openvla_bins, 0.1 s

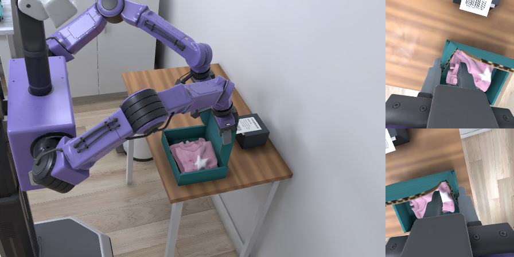R 109 27 1394, 12 68 72, 27 68 -68, 29. L 42 -108 1529, 11 65 75, 40 66 -64, 30. Base. Camera 1151, 13 -73 -67

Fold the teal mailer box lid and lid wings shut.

128 127 128 128 128 128 65 128 128 128 128 128 128 61 128 128 128
